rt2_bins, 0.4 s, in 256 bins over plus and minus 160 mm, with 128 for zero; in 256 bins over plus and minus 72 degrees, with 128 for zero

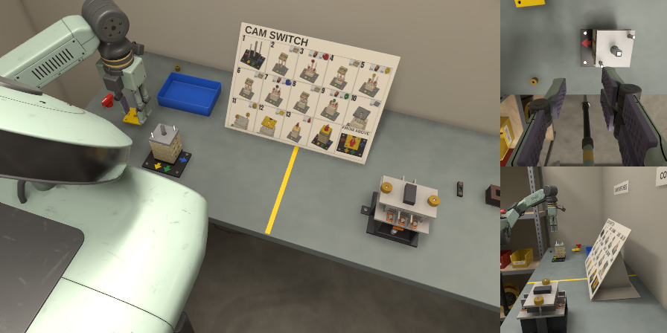R 536 161 199, 1 0 -100, 0 -100 0, 39. Base. Camera -18 -299 885, 57 17 -80, 32 -95 2

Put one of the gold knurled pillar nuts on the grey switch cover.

0 95 190 82 128 128 128 197 128 128 128
